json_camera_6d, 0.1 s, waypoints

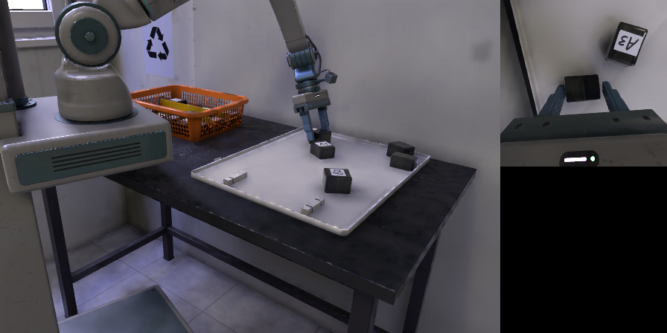R 195 -92 1146, 23 97 11, -71 24 -66, 62. Base. Camera 379, 3 -92 -38
{"arm": {"position": [0.195, -0.092, 1.146], "rotation": [0.661, -0.070, -0.747, -0.715, 0.243, -0.656], "gripper": 0.062}, "base": [0.000, 0.000, 0.000]}

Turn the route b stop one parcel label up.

{"arm": {"position": [0.193, -0.093, 1.150], "rotation": [0.518, -0.446, -0.730, -0.716, 0.241, -0.655], "gripper": 0.062}, "base": [0.000, 0.000, -0.001]}
